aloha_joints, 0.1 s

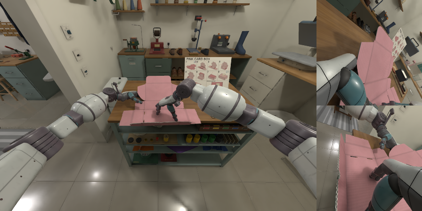R joints 92 39 -68 101 70 -67 0, 737 -56 849, -5 -9 -99, 55 83 -11, 119, tips 22 -13 152, 30 127 154, 5 131 153. L joints 87 34 -58 57 133 -62 13, 873 109 878, -43 -89 -16, -87 37 32, 86, tips 21 -5 153, 30 -111 155, 6 -112 154. Torso joints 402. Base. Head 0 40. Camera 231 0 1362, 77 0 -64, 0 -100 0
[1.515, 0.589, -1.020, 0.995, 2.318, -1.078, 0.232, 0.73, 0.021, -0.005, 0.153, 0.030, -0.111, 0.155, 0.006, -0.112, 0.154, 1.613, 0.687, -1.179, 1.765, 1.219, -1.168, 0.000, 1.00, 0.022, -0.013, 0.152, 0.030, 0.127, 0.154, 0.005, 0.131, 0.153, 0.402, 0.000, 0.000, 0.000, 0.000, 0.699]

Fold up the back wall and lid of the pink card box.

[1.464, 0.634, -0.986, 1.113, 2.281, -0.987, 0.142, 0.72, 0.022, -0.005, 0.154, 0.031, -0.109, 0.155, 0.006, -0.112, 0.154, 1.623, 0.664, -1.201, 1.732, 1.233, -1.213, -0.007, 1.00, 0.022, -0.013, 0.152, 0.030, 0.128, 0.154, 0.007, 0.130, 0.155, 0.401, 0.000, 0.000, 0.000, 0.000, 0.699]
